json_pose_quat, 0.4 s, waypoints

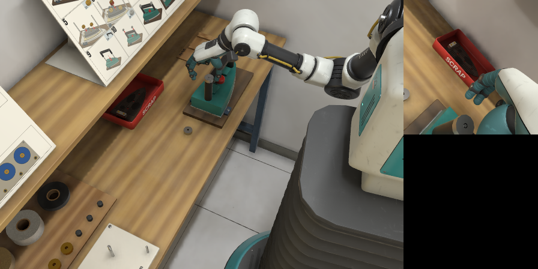R 463 -333 172, 0 0 -100, 100 10 0, 56, tips 15 11 124, 24 82 125, 6 82 125, -10 40 66, -21 39 59. Base. Camera 231 534 1035, 16 -59 -79, -96 -28 1
{"arm": {"position": [0.463, -0.333, 0.172], "rotation": [0.000, 0.671, 0.741, 0.001], "gripper": 0.056, "thumb": [0.015, 0.011, 0.124], "index": [0.024, 0.082, 0.125], "middle": [0.006, 0.082, 0.125], "ring": [-0.010, 0.040, 0.066], "little": [-0.021, 0.039, 0.059]}, "base": [0.000, 0.000, 0.000]}

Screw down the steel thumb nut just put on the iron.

{"arm": {"position": [0.462, -0.334, 0.171], "thumb": [0.014, 0.011, 0.124], "index": [0.024, 0.083, 0.125], "ring": [-0.010, 0.040, 0.065]}}
